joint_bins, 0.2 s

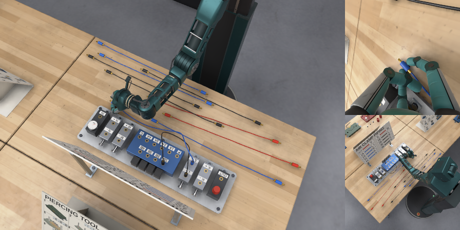R joints 10 27 63 -78 -86 -90, 498 -277 22, -7 -61 -79, 9 78 -61, 30, tips 0 30 106, 17 10 152, -17 10 152. Torso joints 670. Base. Camera 975 245 1233, -40 -19 -90, -46 89 2

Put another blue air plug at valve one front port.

128 129 125 128 128 130 50 128 128 128 128 128 128 128 128 128 128 128 128 128
